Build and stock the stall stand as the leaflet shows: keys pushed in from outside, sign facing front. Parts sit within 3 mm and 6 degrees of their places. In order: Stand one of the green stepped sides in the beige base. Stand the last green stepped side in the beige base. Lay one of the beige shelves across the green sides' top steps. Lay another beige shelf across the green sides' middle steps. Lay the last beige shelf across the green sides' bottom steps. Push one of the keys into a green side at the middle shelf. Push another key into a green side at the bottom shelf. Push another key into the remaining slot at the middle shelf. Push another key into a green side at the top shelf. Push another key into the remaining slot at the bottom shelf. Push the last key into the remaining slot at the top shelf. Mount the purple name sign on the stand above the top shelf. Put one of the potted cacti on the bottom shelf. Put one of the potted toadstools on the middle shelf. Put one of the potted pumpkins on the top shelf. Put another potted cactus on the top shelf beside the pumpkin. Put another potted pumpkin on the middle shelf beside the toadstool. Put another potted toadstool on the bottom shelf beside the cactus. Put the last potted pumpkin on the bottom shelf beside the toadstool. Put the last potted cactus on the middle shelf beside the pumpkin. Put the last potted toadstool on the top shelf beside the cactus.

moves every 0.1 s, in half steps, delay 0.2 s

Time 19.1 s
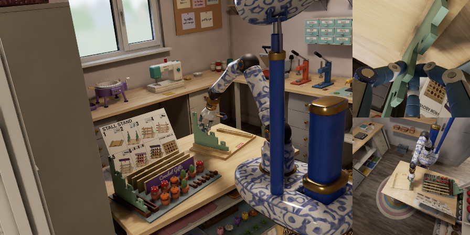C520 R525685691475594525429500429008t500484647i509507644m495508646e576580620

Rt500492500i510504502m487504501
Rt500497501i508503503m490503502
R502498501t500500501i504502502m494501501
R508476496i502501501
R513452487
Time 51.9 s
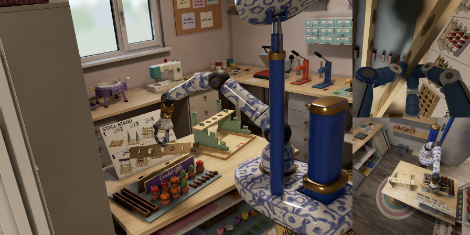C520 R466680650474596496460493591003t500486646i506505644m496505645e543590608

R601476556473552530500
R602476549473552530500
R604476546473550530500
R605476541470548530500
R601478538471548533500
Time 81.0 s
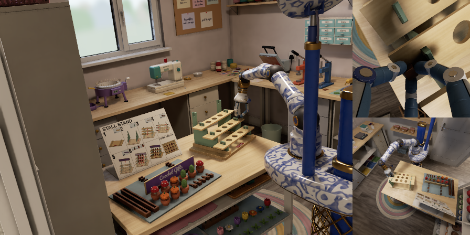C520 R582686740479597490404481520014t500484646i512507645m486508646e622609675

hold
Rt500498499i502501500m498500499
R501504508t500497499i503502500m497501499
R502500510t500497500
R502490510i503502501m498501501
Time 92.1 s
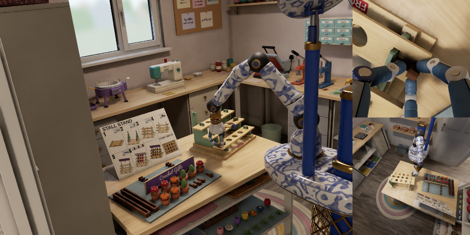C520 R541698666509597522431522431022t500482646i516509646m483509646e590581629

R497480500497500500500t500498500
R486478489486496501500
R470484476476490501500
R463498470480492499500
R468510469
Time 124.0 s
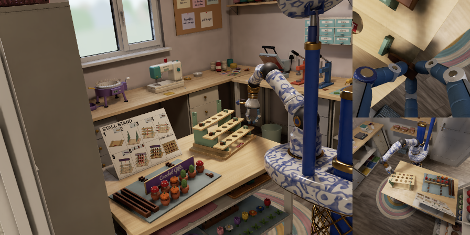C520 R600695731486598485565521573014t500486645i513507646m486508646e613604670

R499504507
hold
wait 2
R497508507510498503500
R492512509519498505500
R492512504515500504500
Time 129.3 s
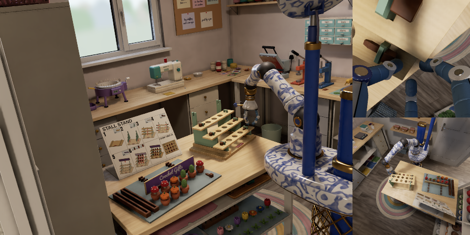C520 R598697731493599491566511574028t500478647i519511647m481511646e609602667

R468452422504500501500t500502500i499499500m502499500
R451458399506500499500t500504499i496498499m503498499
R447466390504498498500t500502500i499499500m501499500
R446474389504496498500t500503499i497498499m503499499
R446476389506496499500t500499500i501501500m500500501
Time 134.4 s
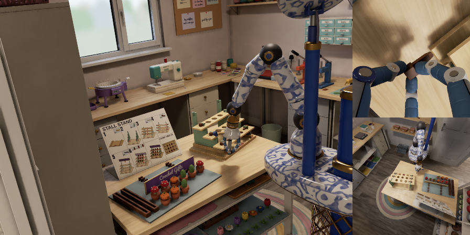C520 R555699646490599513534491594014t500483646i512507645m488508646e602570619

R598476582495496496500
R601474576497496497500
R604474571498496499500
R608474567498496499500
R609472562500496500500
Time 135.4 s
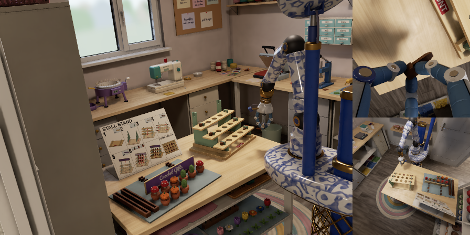C520 R609683682490599508528495596014t500483646i512507645m488508646e629565625

R614462543504496501500
R614464543504496501500
R615464542504496501500
R614468538506496502500i494497497m509491494
R599478531506494502500
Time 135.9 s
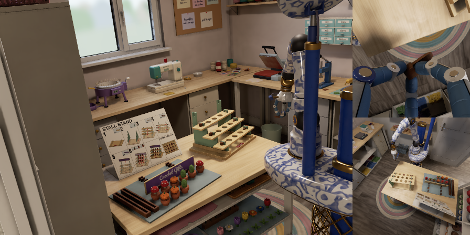C520 R639673694488599511524492597014t500483646i512507645m488508646e637565626

R577486526504496501500e523496488
R543494517503498500500e512494479
R517500508
hold
hold
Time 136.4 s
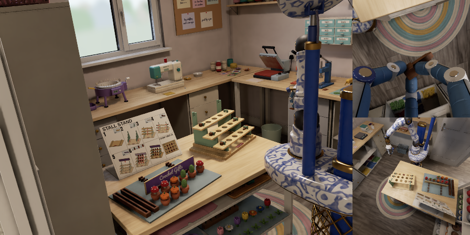C520 R661667700485598514521489597014t500483646i512507645m488507646e644567630

hold
hold
hold
R502504501
hold
R502502504
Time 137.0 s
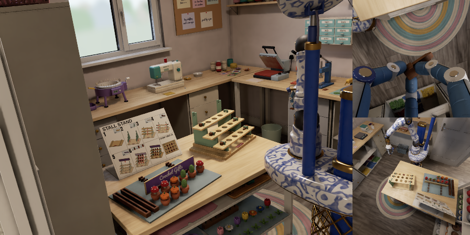C520 R662667700485598515521488597014t500483646i512507645m488507646e644567630

hold
hold
Rt500509496i495497498m509490494 B500500497
B500500489
B500500478
B500500466
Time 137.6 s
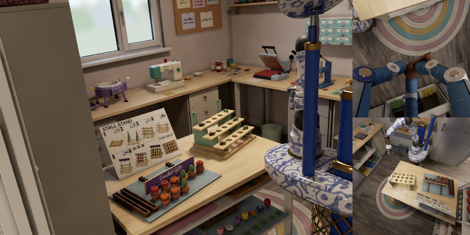C520 R662667700485598515521488597014t500483646i512507645m488507646e644567630

B500500455
B500500445
B499500436
B499500430
B501499424
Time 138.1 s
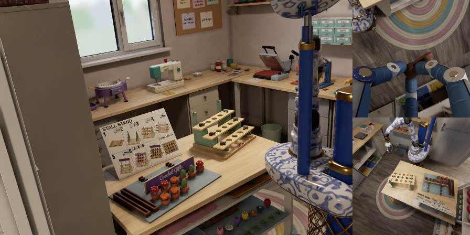C520 R675667697487598516532488594014t500483646i512507645m487507646e650567629

B503499420
B501501419
B499501421
B499500424
B498500429
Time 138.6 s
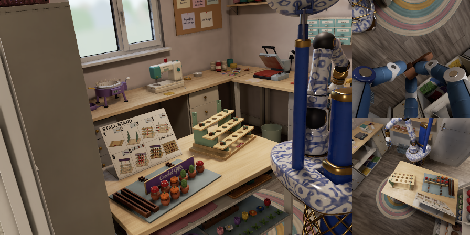C520 R706667683493598520558488580014t500483646i512507645m487507646e657565623

B499500435
B499500443
B499500453
B499500463
B500500474
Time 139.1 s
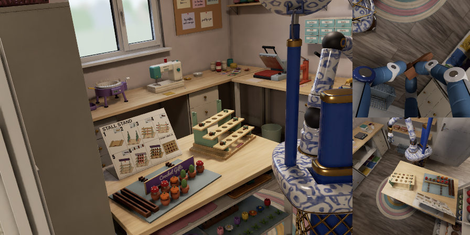C520 R729667664498598521577488563014t500483646i512507645m487507646e665565618

B500500487
Ri496497498 B500499498
B500497505
B500495510
B500492515
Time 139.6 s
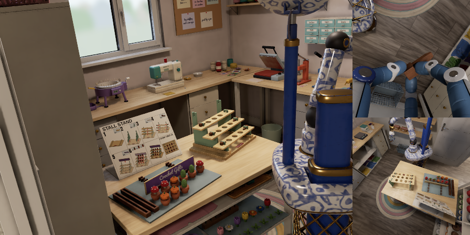C520 R734667657499598521581488557014t500483646i512507645m487507646e668565616

B500489520
B501485525
B501483530
B501480535
B500478539
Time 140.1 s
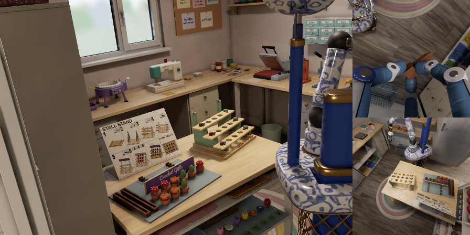C520 R735667662498598521578488562014t500483646i512507645m487507646e671565617

B501475544
B501472548
B501470552
B502468556
B502466560
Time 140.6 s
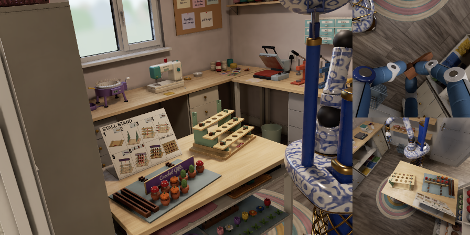C520 R735667674495598520568488573014t500483646i512507645m487507646e679565619

B502463564
B503462567
B504460569
Ri497497499 B503458573
B502456576
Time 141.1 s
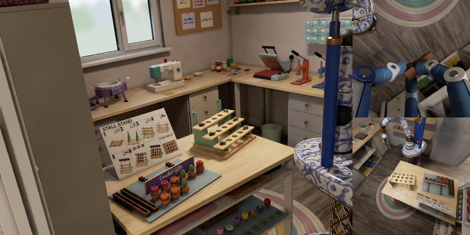C520 R730667690492598519552488585014t500483646i512507645m487507646e690566626

B503455579
B503454582
B503452583
B503451584
B504451586
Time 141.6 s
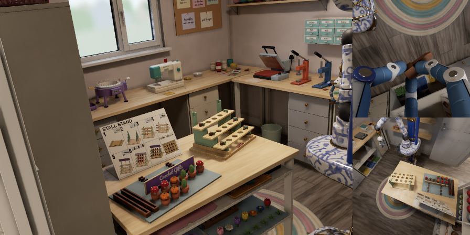C520 R722667712486598515524489596015t500483646i513507646m487507646e701566638

B504450588
B504450588
B504449589
B504449589
B504449589
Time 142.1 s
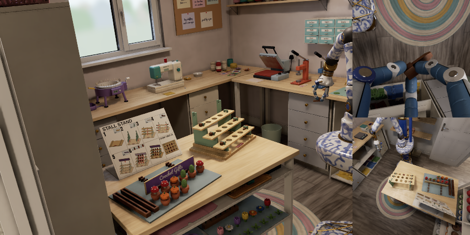C520 R707667728482598511495488599015t500483646i513507646m488507646e709566653

B505449588
B504449588
B504450588
B504451587
B504452584
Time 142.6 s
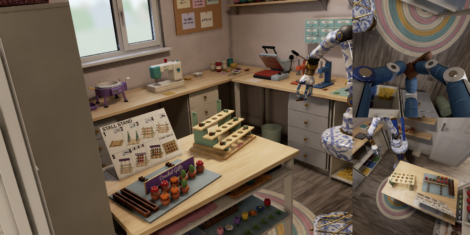C520 R683667743480598503460489591015t500483646i513507646m487507646e711566671

B505453585
B505454582
B504454579
B503456576
B502458574
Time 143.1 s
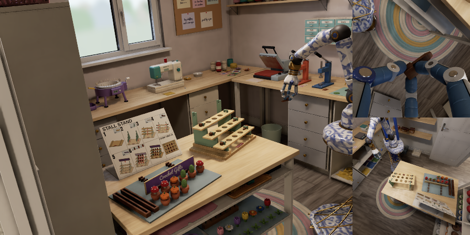C520 R659667746479598497434488575015t500483646i513507646m488507646e705567690

B502460570
B502461567
B502464564
B501466561
B501468556
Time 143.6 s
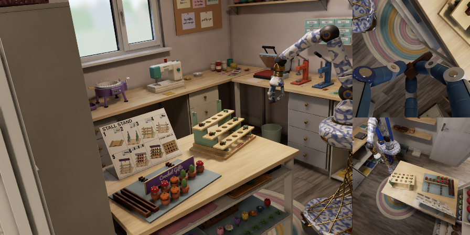C520 R638667745481598492417488554015t500483646i513507646m488507646e697567703

B501469552
B502472548
B501475544
B501478540
B501480535
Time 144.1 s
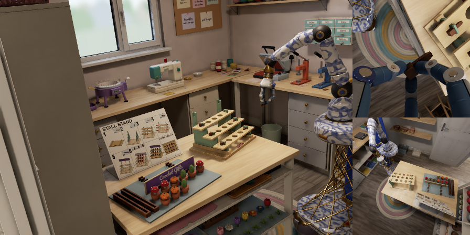C520 R623667739483598488408488536015t500483646i513507646m488507646e690567710

Ri496498498m508489494 B501482530
B500485525
B500488520
B500491516
B500494511
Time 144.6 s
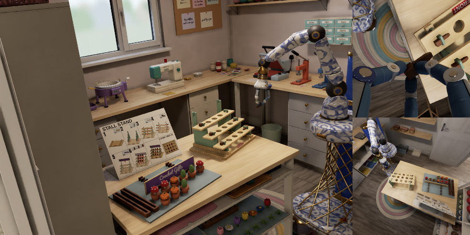C520 R615667735485598486404488525015t500483646i512507646m487507646e684567714

hold
hold
hold
R496504502 B502496500
B506485500
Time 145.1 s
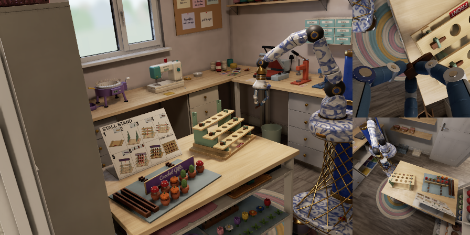C520 R613667733485598486403488521015t500483646i512507646m487507646e683567715

B511472500
B516460500
B519451500
B521446499
B521443496
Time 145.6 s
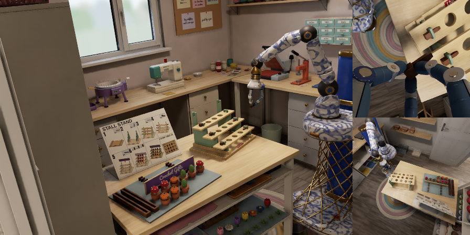C520 R605667738485598486403488521015t500483646i512507646m487507646e673567722

B521449499
B517459501
B511471501
B508483502
hold
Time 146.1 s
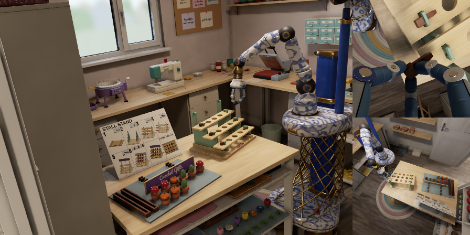C520 R579667756485598486403489522015t500483646i512507646m487507646e652567737

hold
hold
hold
hold
Ri497497498m509491494
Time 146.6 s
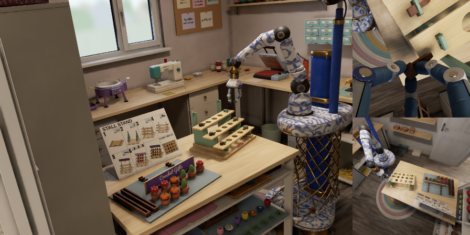C520 R576667758485598485403488522015t500483646i512507646m487507646e650566739

hold
hold
R502510491498500499500
R501520486
R495526483498498499500
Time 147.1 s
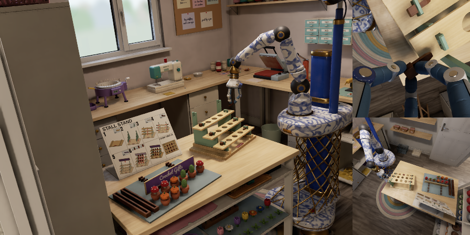C520 R576667758485598485403488521015t500483646i513507646m487507646e650566739

R487526487
R491518492500500500500
R497508497
hold
hold
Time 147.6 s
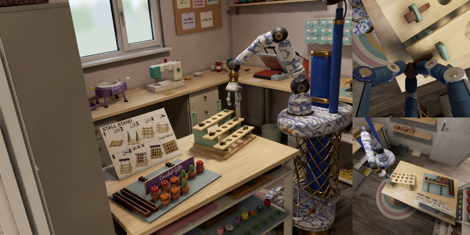C520 R574672755486598484403490521015t500483646i513507646m487507646e646567739

hold
hold
hold
R503502500
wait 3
R489506504499502502500
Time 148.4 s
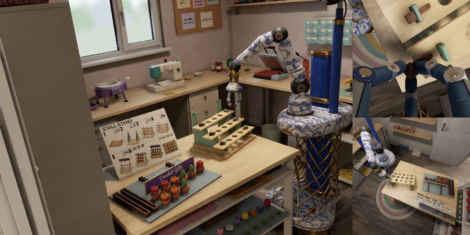C520 R575672755486598485403489521015t500483646i513507646m487507646e647567739

R481512505497504503500
R482514501
R488512493
R490508490499500502500
R490506490
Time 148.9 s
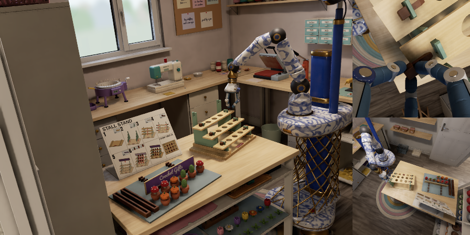C520 R572674755485597484403489523015t500483646i513507646m487507646e644568740

R490504490497500503500
R489502488496500502500t500507497i498498499m507493496
R493502492t500502499i499499500m502497499
Rt500499500i501500500m499500500
Rt500499500i501501500m499500500
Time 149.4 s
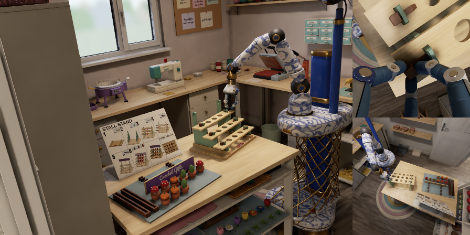C520 R569675753484597482403488523015t500483646i513507646m487507646e642569740

R500502500t500499500i501501500m499500500
hold
Rt500498500i502501500m499501500
R502502501t500497499i503502499m497502499
R502500501i503501499
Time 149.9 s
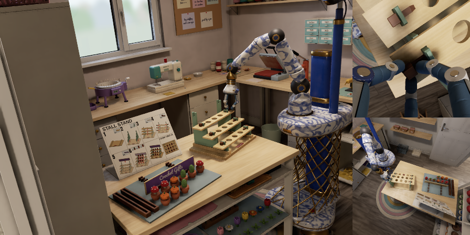C520 R569675752483597481403488523019t500481646i514508646m485508647e642569740

R502490501t500499500i503502500m496502500
R503478503503500500500i503502501
R513478516512498492500t500500501
R526486529519496482500i502501501
R531498535517498485500
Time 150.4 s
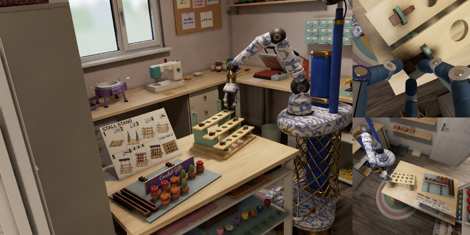C520 R570671753484597483403488523026t500478646i518510646m482510646e644568740

R529508534t500499500
R520518524501500498500
R510524510
R500520503
R500508500
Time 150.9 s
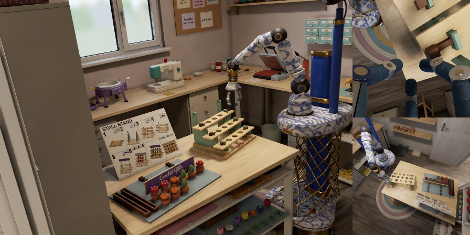C520 R576672761492599491402494521028t500478646i519511646m481511646e645568739

hold
hold
R497504495
R495506491
R492506491
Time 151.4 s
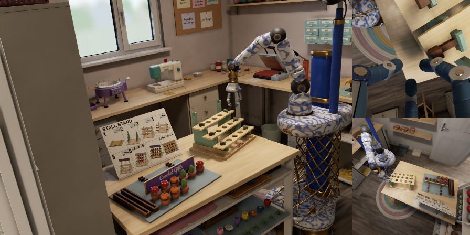C520 R576674761492599492402494521028t500477646i519511646m481511646e644568739

R489504491
R489502488
R489502486
R489502486
R486502486
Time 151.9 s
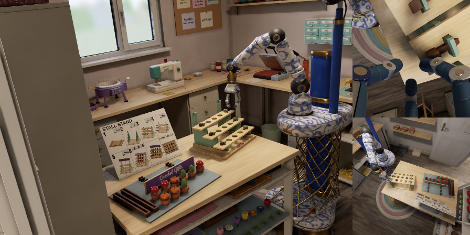C520 R574674758492599492402494521028t500477646i519511646m481511646e642569739

R489502488
R492502491
hold
R498502499
hold
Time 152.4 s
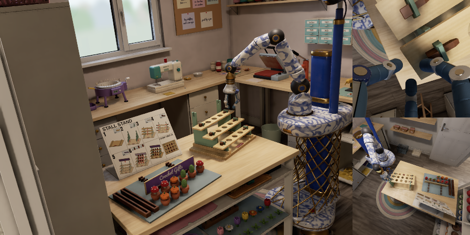C520 R571674755492599492402494521028t500477646i519511646m481511646e641569738

hold
R508478509
R515450517
R513416516
R505394507t500502500i498499500m502499500
R500382500t500501500
